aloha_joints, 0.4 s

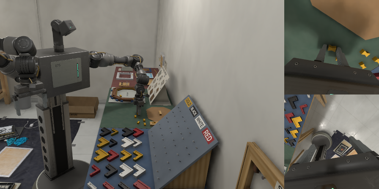R joints 147 45 -132 113 -78 34 147, 450 -374 1171, 0 0 -100, 0 -100 0, 110. L joints 60 78 -85 116 -70 -16 7, 338 489 822, -1 0 -100, 89 -47 -1, 33. Torso joints 757. Base. Camera 1445 -761 1643, -61 70 -37, 74 67 5
[1.049, 1.362, -1.487, 2.023, -1.228, -0.272, 0.124, 0.30, 2.558, 0.792, -2.308, 1.980, -1.364, 0.600, 2.569, 1.00, 0.757, 0.000, 0.000, 0.000]

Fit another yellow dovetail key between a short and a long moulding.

[1.049, 1.361, -1.487, 2.027, -1.230, -0.279, 0.130, 0.19, 2.558, 0.793, -2.308, 1.980, -1.364, 0.600, 2.569, 1.00, 0.757, 0.000, 0.000, 0.000]
